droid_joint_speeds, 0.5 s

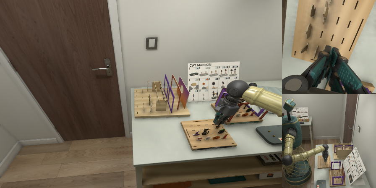R joints 143 91 34 120 -93 -88 -57, 536 -545 93, -1 0 -100, 100 -7 -1, 2. Torso joints 609. Base. Camera 135 -17 671, 78 -13 -61, -16 -99 0

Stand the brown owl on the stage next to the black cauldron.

[-0.01, 0.01, -0.01, 0.00, -0.01, 0.01, -0.01, 1.00, 0.000, 0.000, 0.000, 0.000]
